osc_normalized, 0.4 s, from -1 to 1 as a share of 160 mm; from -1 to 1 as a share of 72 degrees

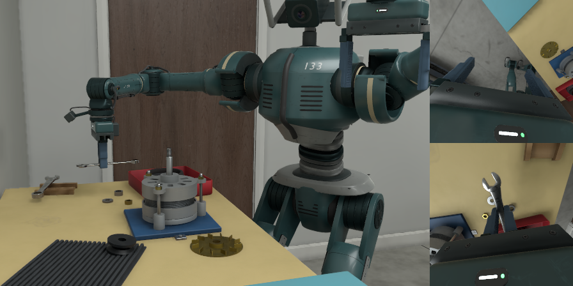R 392 -440 104, 1 0 -100, -50 -86 -1, 13. L 455 352 356, 0 0 -100, 0 -100 0, 110. Base. Camera 1206 612 381, -77 -61 -17, -62 78 1

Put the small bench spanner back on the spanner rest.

[0.016, -0.377, -0.110, 0.004, 0.000, -0.520, 0.99, 0.000, 0.000, 0.000, 0.000, 0.000, 0.000, -1.00, 0.000, 0.000, 0.000]
